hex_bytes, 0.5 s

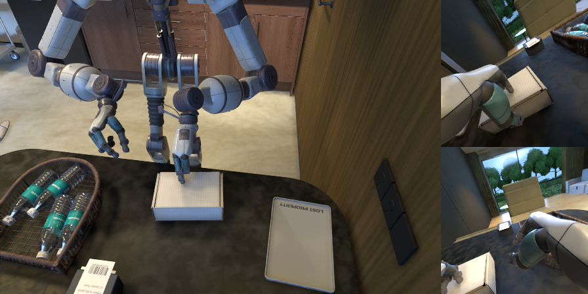R -345 735 739, 55 63 -54, -58 -18 -79, 10, tips 21 37 153, 23 79 155, 9 55 93. L -134 818 719, -1 99 -17, -1 17 99, 39, tips 21 -20 153, 21 -103 153, 8 -54 92. Base. Camera 910, 0 70 72, 100 0 0

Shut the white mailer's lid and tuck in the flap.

800800800800800800EAF8008008008008008008008008008037FB7BE7CF7FF803A2580184280080B801816800800800800800800
